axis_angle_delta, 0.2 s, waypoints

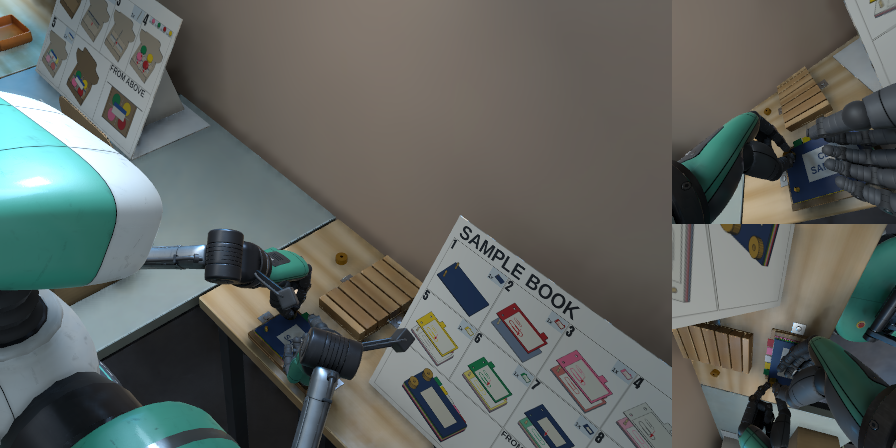R 477 55 64, 48 84 -25, -12 -22 -97, 16, tips 15 31 125, 21 63 125, 4 62 125, -12 63 121, -28 65 110. L 493 127 43, 6 0 -100, -99 -10 -6, 0, tips 18 -39 123, 16 -58 124, 6 -45 66, -10 -42 59, -22 -41 53. Base. Camera -54 -510 1000, 52 52 -68, 73 -68 4

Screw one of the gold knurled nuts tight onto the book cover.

right position: 0.1 -0.1 -0.3; rotation: -0.99 -0.06 0.08 0.1; gripper: 1.9; thumb: 0.0 0.0 0.0; index: 0.0 0.0 0.0; middle: -0.1 0.5 0.1; ring: 0.0 -0.1 0.0; little: 0.0 0.0 0.0
left position: 0.1 0.2 -0.4; rotation: 0.02 0.02 -1.00 16.7; thumb: -0.2 -0.9 -0.3; index: 0.1 0.7 -0.3; middle: 0.0 0.0 0.0; ring: 0.0 0.0 -0.1; little: 0.1 0.1 -0.1
base: 0.0 0.0 0.0
